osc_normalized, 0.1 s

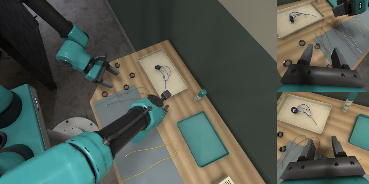R 682 -209 83, 66 29 -69, 46 -89 7, 50. L 559 -15 95, 58 -58 -57, -71 -71 0, 56. Camera 528 -335 686, 16 34 -93, 89 -45 -1

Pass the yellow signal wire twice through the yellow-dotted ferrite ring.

[-0.036, -0.050, -0.002, -0.036, 0.007, -0.040, -0.06, 0.000, -0.001, 0.000, 0.000, 0.000, 0.000, -0.19]
